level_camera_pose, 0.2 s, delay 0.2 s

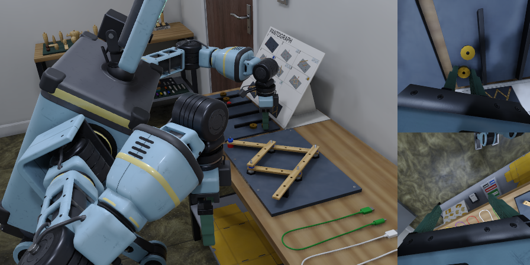R -21 513 613, 0 100 -1, 3 1 100, 110. L 189 726 1363, 0 100 0, 11 0 99, 27. Base. Camera 744, -4 48 88, 100 8 0
R495628403500600499503501600110 L547681591500600500511500599027 B500500500

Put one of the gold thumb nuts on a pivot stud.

L547678591500600500511500599000
